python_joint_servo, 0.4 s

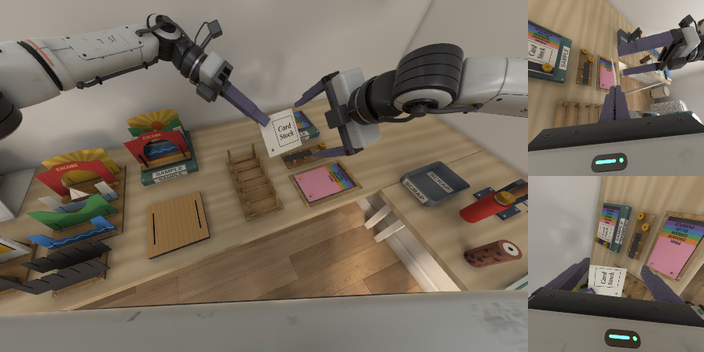R joints 101 55 -99 125 -116 58 -37, 516 -133 187, 58 29 -76, -68 -34 -65, 122. L joints 94 21 -100 58 -28 74 -26, 532 -17 204, -27 -76 -59, -65 -31 69, 1. Torso joints 344. Base. Head -2 54. Camera 143 -3 504, 59 -2 -81, -4 -100 0
right.servo_j([1.759, 0.952, -1.729, 2.179, -2.032, 1.019, -0.643])
right.gripper.move(0.122)
left.servo_j([1.637, 0.374, -1.753, 1.006, -0.495, 1.284, -0.451])
left.gripper.move(0.001)
torso.move(0.344)
base.move(0.000, 0.000, 0.000)
head.move(-0.042, 0.939)

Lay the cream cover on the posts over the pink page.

right.servo_j([1.747, 0.958, -1.729, 2.188, -2.072, 1.001, -0.630])
left.servo_j([1.584, 0.251, -1.731, 0.854, -0.462, 1.313, -0.433])
left.gripper.move(0.000)
